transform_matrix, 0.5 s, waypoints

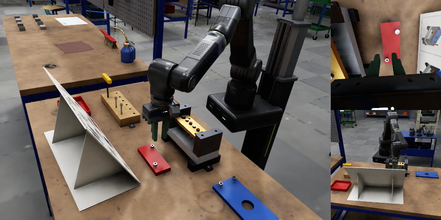R 604 282 103, 0 0 -100, 99 15 0, 26. Base. Camera 881 934 624, -35 -78 -51, -93 37 6
matrix: -0.145 0.989 0.001 0.604 0.989 0.145 -0.002 0.282 -0.002 0.000 -1.000 0.103; gripper: 0.026
base: 0.000 0.000 0.000

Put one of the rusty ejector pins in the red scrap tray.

matrix: -0.146 0.989 -0.001 0.475 0.989 0.146 -0.003 0.268 -0.003 -0.001 -1.000 0.162; gripper: 0.022
